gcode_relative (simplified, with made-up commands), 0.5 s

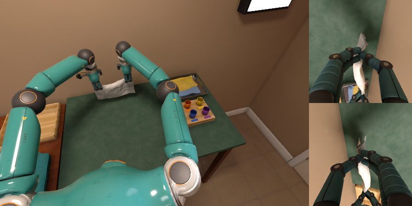R 684 -113 1056, 26 2 -97, -96 -7 -26, 0, tips 0 -3 145, 12 8 147, -12 8 146. L 663 57 1046, 23 2 -97, 97 6 24, 0, tips 0 6 144, 12 -6 146, -12 -6 145. Base. Camera -84 -125 1685, 65 -12 -75, -20 -98 -1

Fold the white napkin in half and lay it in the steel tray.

T1 G91 G1 X7.6 Y-11.1 Z1.7
T2 G91 G1 X6.3 Y-11.7 Z1.0 A0.0 B0.0 C0.0 S0.3
